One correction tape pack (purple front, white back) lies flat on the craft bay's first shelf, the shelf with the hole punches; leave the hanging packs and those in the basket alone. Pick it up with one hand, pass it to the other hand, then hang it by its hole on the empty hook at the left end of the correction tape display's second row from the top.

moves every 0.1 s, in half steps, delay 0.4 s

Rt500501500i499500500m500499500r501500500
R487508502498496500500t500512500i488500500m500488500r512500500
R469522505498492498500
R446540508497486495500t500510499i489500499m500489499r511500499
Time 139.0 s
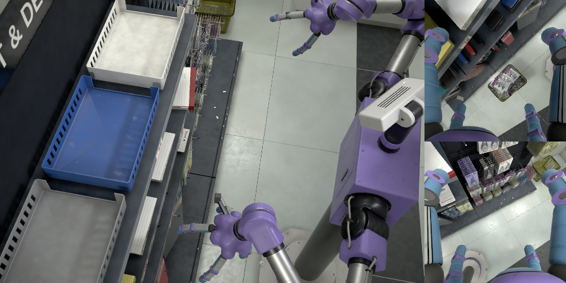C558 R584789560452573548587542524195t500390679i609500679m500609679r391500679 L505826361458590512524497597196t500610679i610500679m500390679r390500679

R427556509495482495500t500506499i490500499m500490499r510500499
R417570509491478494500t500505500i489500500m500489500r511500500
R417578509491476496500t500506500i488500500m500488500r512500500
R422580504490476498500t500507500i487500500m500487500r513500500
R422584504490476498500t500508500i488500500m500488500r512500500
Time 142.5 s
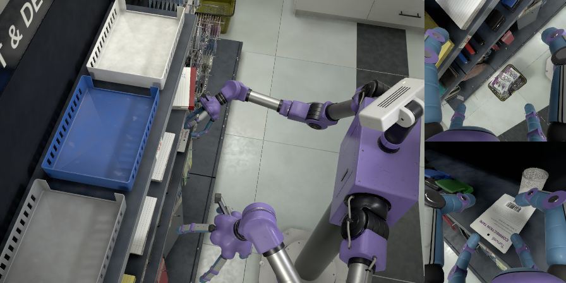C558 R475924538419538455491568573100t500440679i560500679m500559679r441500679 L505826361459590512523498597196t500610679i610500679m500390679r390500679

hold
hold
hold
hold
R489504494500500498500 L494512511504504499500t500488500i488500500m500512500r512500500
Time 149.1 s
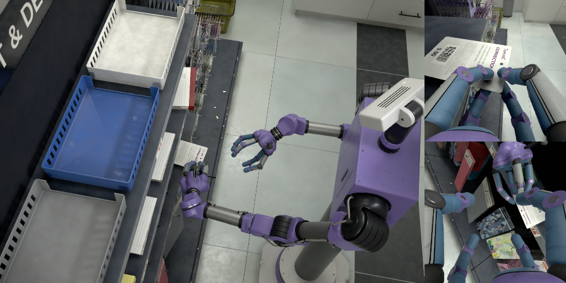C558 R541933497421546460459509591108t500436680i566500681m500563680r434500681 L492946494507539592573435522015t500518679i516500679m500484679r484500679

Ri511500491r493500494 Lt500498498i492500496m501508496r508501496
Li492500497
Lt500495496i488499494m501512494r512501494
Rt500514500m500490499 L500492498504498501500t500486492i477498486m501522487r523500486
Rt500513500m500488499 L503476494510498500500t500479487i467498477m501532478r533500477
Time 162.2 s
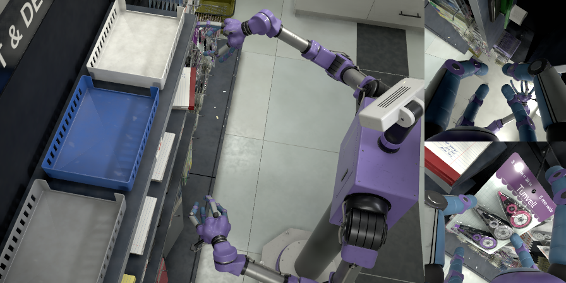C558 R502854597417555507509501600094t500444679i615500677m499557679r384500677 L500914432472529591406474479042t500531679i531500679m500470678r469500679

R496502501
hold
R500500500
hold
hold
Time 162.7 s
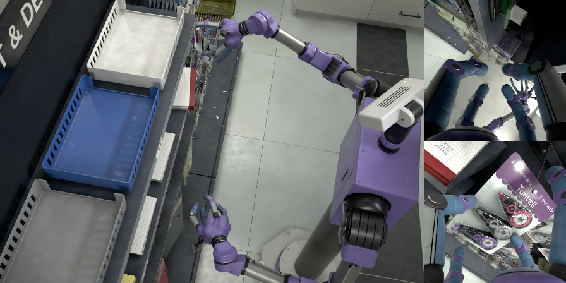C558 R500855598417555508509501600094t500444679i615500677m499557679r384500677 L500914432472529591406474479042t500531679i531500679m500470678r469500679

R494506501501500508500
R487512502501498514500
R479520502502498523500
R471522505503498531500
R465522504502498535500
R462518505502498535500
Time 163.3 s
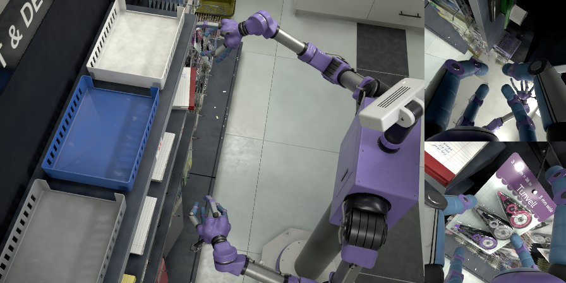C558 R499856598416553508510500600094t500444679i615500677m499557679r384500677 L500914432472529591406474479042t500531679i531500679m500470678r469500679

R465514504502498535500
R469514505502498533500
R475510504501498527500m502465489
R481506503501500518500
R489502502
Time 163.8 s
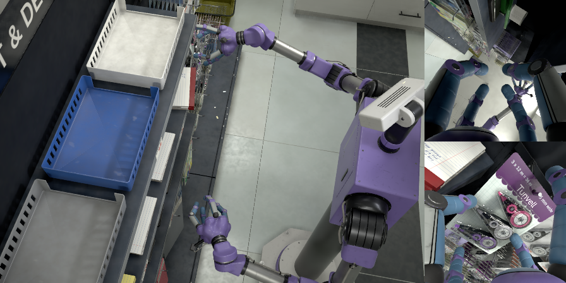C558 R490860599405530507507501600094t500444679i615500677m499557679r384500677 L500914432472529591406474479042t500531679i531500679m500470678r469500679

R496502501501500504500
R500500500
hold
Rm499465488
Rt500512497m500482496
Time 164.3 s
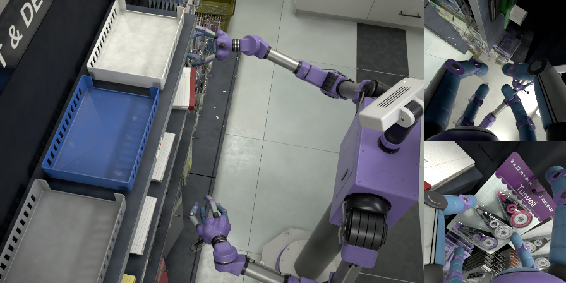C558 R484862600401510506506502600094t500444679i615500677m500557679r385500677 L500914432472529591406474479042t500531679i531500679m500470678r469500679

Rt500501500m500499500
Rt500498500m501502500
Rt500496500m501504500
Rt500490500i509500496m500509500r491500496
Rt500486500i519500490m500513500r483500491
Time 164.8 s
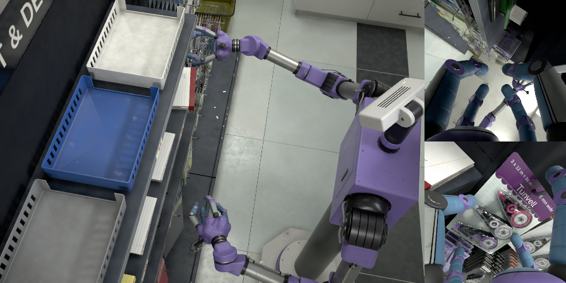C558 R484862600401509506506501600095t500443679i615500677m500558679r384500677 L500914432472529591406474479042t500531679i531500679m500470678r469500679

Rt500489500i520500488r483500490
Rt500495500i518500488m500506500r485500490
Ri513500490r487500490
Ri509500493r488500491
R509500497i505500496r492500493
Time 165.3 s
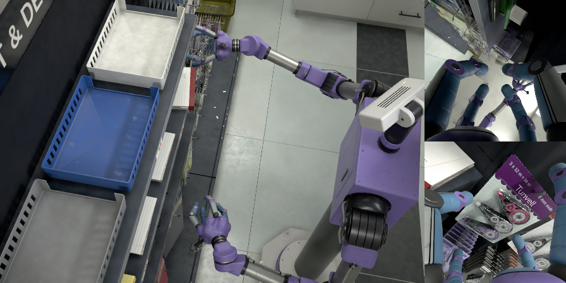C558 R484861600401509506506501600119t500430679i628500671m500569679r373500672 L500914432472529591406474479042t500531679i531500679m500470678r469500679

R523500496
R542500491i501500499r498500498
R561500489i501500499
R570500486499496496500
R570498486497492491500
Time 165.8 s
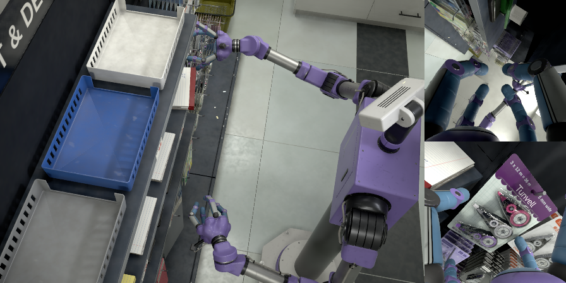C558 R486861600401509506506501600125t500428679i645500658m500572679r356500659 L500914432472529591406474479042t500531679i531500679m500470678r469500679

R563498489498490489500
R551498489498490487500
R534500492500492488500
R515500497
R504500499
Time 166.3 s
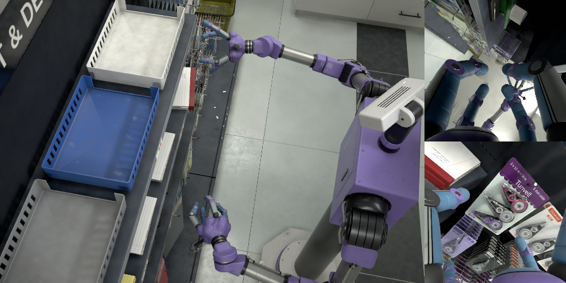C558 R502862597401513503503502600125t500428679i646500657m500572679r354500657 L500914432472529591406474479042t500531679i531500679m500470678r469500679

hold
hold
hold
hold
hold
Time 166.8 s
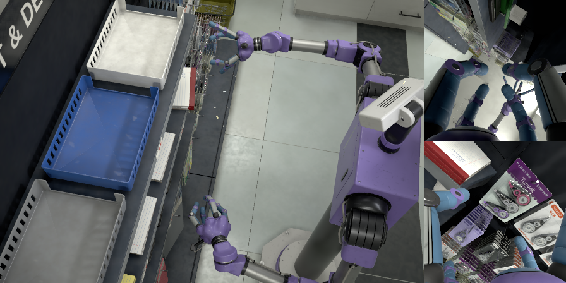C558 R508862595402519499500502600125t500428679i646500657m500572679r354500657 L500914432472529591406474479042t500531679i531500679m500470678r469500679

hold
hold
hold
hold
hold
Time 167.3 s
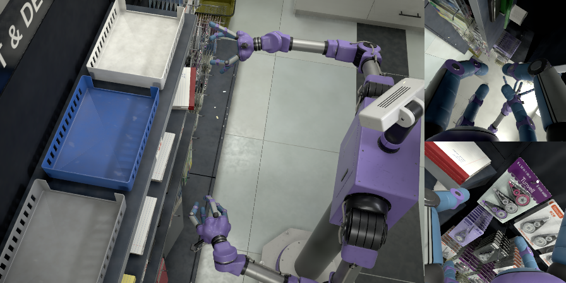C558 R508862595402519499499502600125t500428679i646500657m500572679r354500657 L500914432472529591406474479042t500531679i531500679m500470678r469500679

hold
hold
hold
hold
hold
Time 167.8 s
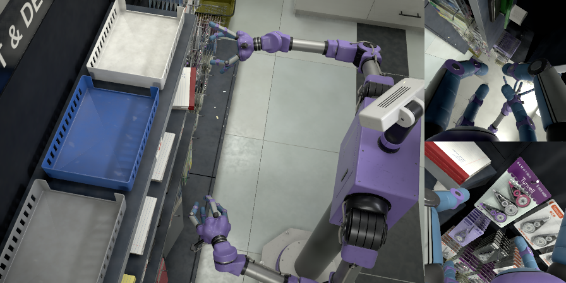C558 R508862595402519499499502600125t500428679i646500657m500572679r354500657 L500914432472529591406474479042t500531679i531500679m500470678r469500679

hold
hold
hold
hold
hold
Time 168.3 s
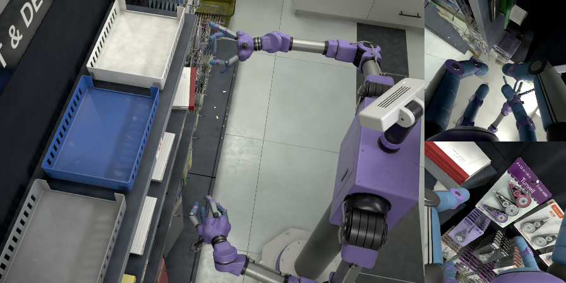C558 R508862595402519499499502600125t500428679i646500657m500572679r354500657 L500914432472529591406474479042t500531679i531500679m500470678r469500679

hold
hold
hold
hold
hold
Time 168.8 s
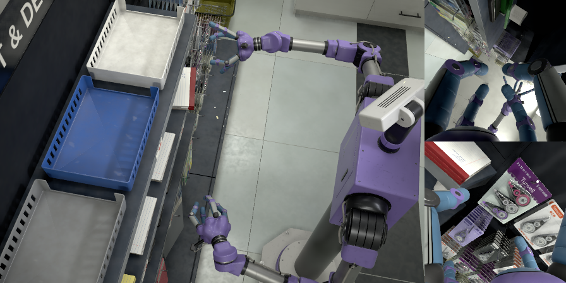C558 R508862595402519499499502600125t500428679i646500657m500572679r354500657 L500914432472529591406474479042t500531679i531500679m500470678r469500679

hold
hold
hold
hold
hold
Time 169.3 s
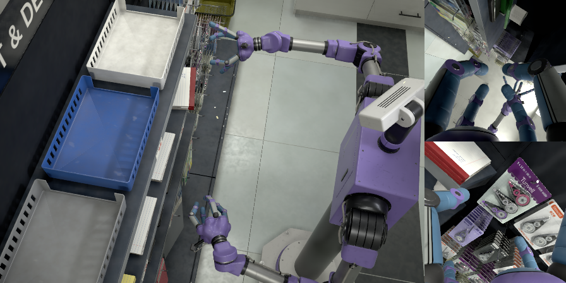C558 R508862595402519499499502600125t500428679i646500657m500572679r354500657 L500914432472529591406474479042t500531679i531500679m500470678r469500679

hold
hold
hold
hold
hold
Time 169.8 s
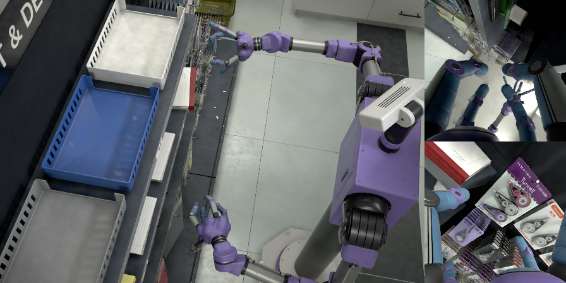C558 R508862595402519499499502600125t500428679i646500657m500572679r354500657 L500914432472529591406474479042t500531679i531500679m500470678r469500679

hold
hold
hold
hold
hold
